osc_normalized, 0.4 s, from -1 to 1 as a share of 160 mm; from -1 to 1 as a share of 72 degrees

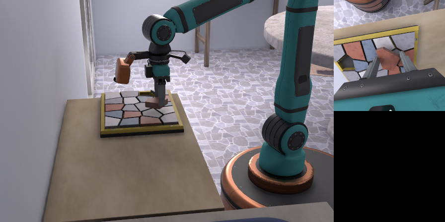R 548 202 881, 0 1 -100, -18 98 1, 57. Camera 548 1505 1423, -2 -91 -41, -100 2 -1

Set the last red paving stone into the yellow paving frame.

[0.159, -0.568, -0.002, 0.003, 0.003, -0.548, 0.03]
